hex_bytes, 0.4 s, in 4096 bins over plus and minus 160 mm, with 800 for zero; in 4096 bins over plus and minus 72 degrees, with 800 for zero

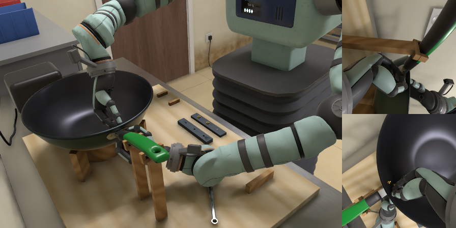R -143 380 543, 57 46 -68, -48 86 18, 0, tips 13 35 105, 18 44 105, 3 48 104. L -134 393 532, -58 -66 47, 81 -44 37, 0, tips 16 -29 91, 16 -46 92, 6 -37 56. Base. Camera 1397, -4 56 83, 100 7 0

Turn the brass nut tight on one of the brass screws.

800800800800800800FFF7ED7F57FE80080080080080080080580C7FD83E82B760EB37FD86A81A7EC774814800807842800800800
